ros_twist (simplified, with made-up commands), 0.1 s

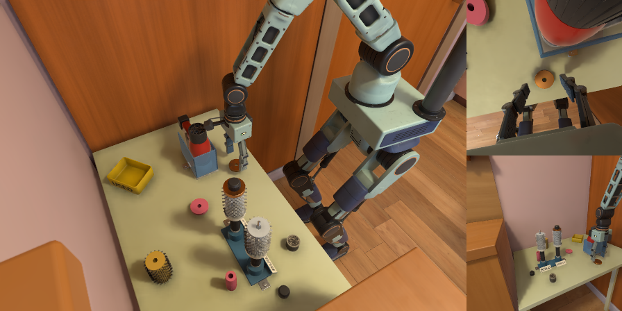R 467 -33 811, 0 0 -100, 16 -99 0, 77. Camera 687 610 1606, -20 -62 -76, -94 33 -2

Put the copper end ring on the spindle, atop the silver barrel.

twist: {linear: {x: 0.001, y: 0.000, z: -0.042}, angular: {x: 0.00, y: 0.00, z: 0.00}}
gripper: {position: 0.077}
